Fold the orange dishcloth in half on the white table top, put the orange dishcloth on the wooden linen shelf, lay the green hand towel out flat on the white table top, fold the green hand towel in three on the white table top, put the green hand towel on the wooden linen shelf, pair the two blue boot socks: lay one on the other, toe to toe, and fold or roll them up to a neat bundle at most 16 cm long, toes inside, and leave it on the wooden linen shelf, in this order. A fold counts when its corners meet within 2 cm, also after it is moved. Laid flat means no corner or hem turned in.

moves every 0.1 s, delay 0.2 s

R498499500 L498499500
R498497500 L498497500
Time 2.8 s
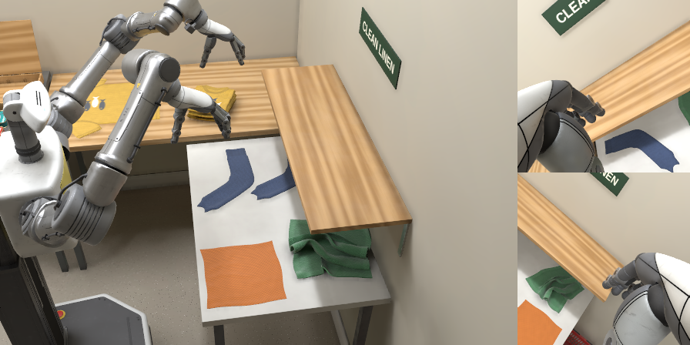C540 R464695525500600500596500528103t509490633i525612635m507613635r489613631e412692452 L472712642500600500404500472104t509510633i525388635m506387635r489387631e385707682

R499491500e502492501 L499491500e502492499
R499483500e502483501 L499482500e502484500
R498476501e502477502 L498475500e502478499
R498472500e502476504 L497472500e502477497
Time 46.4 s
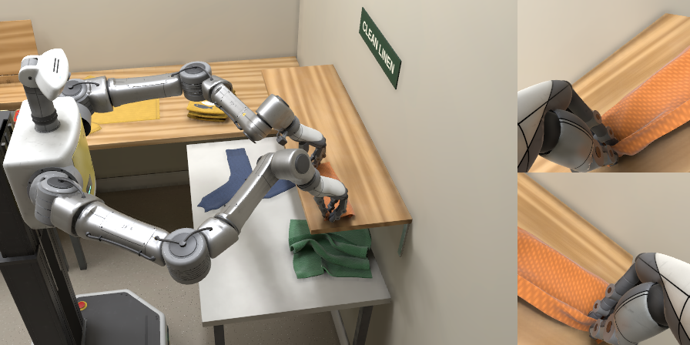C540 R549765528504600501599496515000t517540635i526553635m506553636r489551631e458738465 L541765579504600500401504485000t517459636i525445636m506444636r489449632e450726639

Rt503525491 L499502501t503476490
Rt503525491 Lt503476490
R497500500t503525491 Lt503475491
R494497500500501500500t503525490 Lt503475491
R491495500500502499500t503525490 Lt503475491
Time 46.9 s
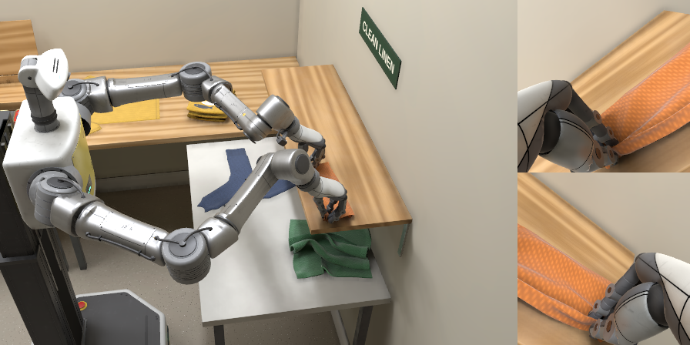C540 R549766528503600500599497515000t517540635i526553635m506553636r489551631e458738465 L540765579503600501401503485000t517459635i525445636m506444636r489449632e450727639

R488496500501502499500t503525490 Lt503475490
R486498500501503499500t503525490 Lt503475490
R486498500500503499500t503525490 Lt503475490
R489498500500502499500t503525490 Lt503475490
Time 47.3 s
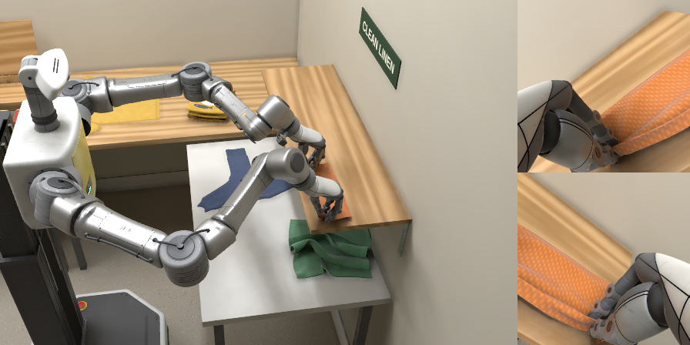C540 R545765528504600501599496513000t517541635i526553635m506554636r489551631e457738462 L540765579502600501401503485000t517459636i525445636m506444636r489449632e450727639

R494499501t503525490 Lt503475490
Rt503525490 Lt503475490
Rt503525490 Lt503475490
Rt503525490 Lt503475490
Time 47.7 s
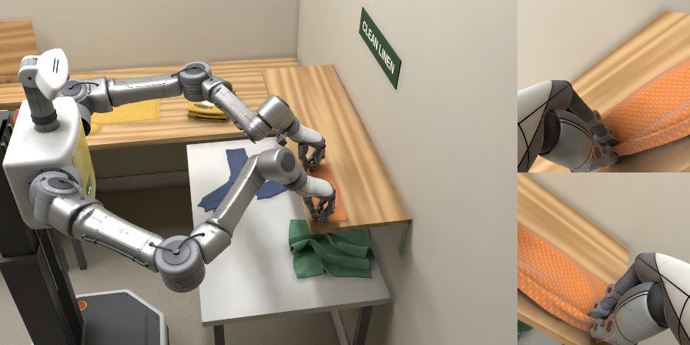C540 R541764527505600501599494510000t517540635i526553635m506554636r489551631e455738460 L540765579502600501401503485000t517459635i525445636m506444636r489449632e450727639

Rt502521492i496490496m500496497r500502500 L497502501t502479492i497512495m500506497r500497500
R498498501t500508496i499503500m500506499r500509501 L496502500t500494496i500498499m500495499r500487501
R497498501t498492498i499515500m500514500r500523502 L494502500t498511499i500483501m500486500r500474502
R497498500t498486499i500520501m500519500r500517500 L494501500t497518499i500483499m500480500r500481500
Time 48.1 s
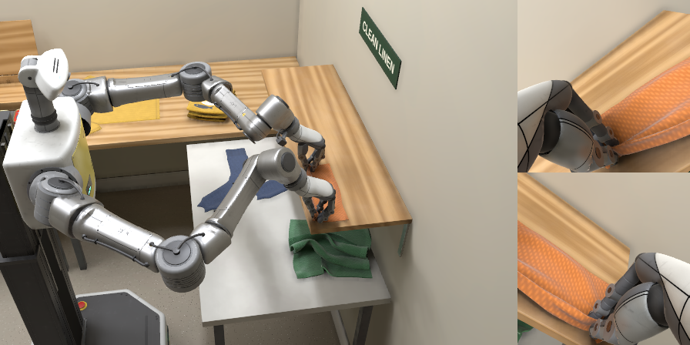C540 R541764527505600501599495510000t517541635i525554636m506554636r489552631e455738460 L540765579503600501401503485000t517459635i526445636m507444636r489448631e450727639

R497498500t497483500i500521499m500517500r500511499 L494500501t497521500i499478499m500481500r500491499
Rt498490501i500512499m500509500r500506498 L494500501t498511500i499481498m500483499r500494498e499499502
R497498501t499497500i500503499 L494500501i499488499m500488499
L494499500i500499500
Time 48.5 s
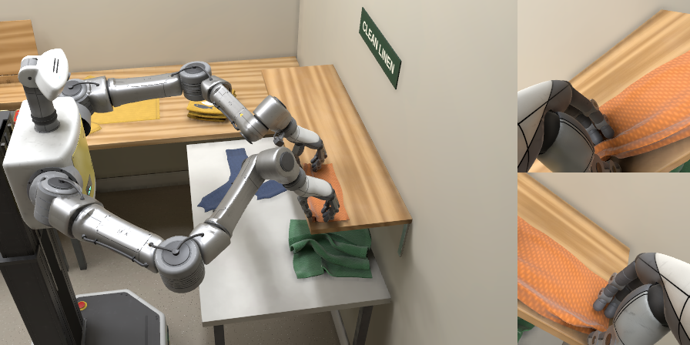C540 R541764527505600501599495510030t515528634i525574636m506574635r489571632e455738459 L538766578503600501401503485035t514475634i525425635m506425635r489427632e450727640

R497498500 L494499500i500504501m500500501r500498500
R497498500 L494499500i500505501m500505501
R497498501 L494499500m500506501
R497498501 L494500500t500501500m500505500
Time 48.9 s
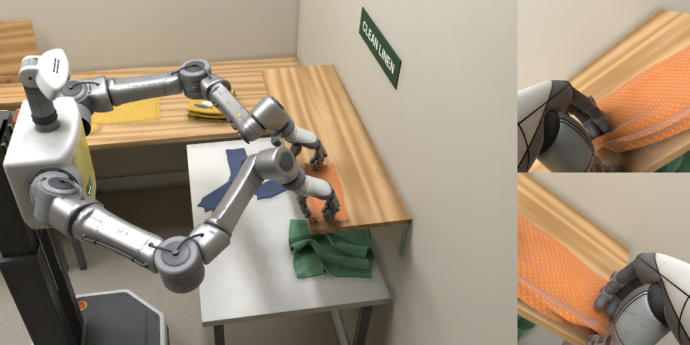C540 R540764527505600501599495510032t515527634i525575635m506575635r489575631e455738459 L536766578502600500401502484042t514476634i525420635m506416635r489422631e449726641

R497498501 L495500501m500504500
hold
R498494501 L497494501500500499500
R499486501500498499500 L498484501500500498500t500499500
